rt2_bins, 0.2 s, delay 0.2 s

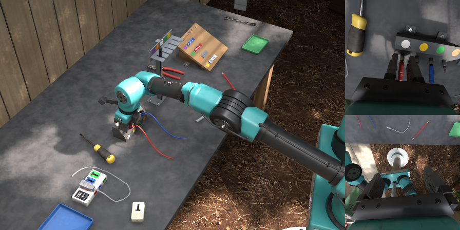R 521 -220 523, 0 0 -100, 0 -100 0, 94. L 864 54 72, 16 -4 -99, -21 -98 1, 24. Camera 344 1093 1290, 22 -67 -71, -95 -31 0

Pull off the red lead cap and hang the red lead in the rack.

0 128 128 128 128 128 128 0 128 128 128 128 128 128 190
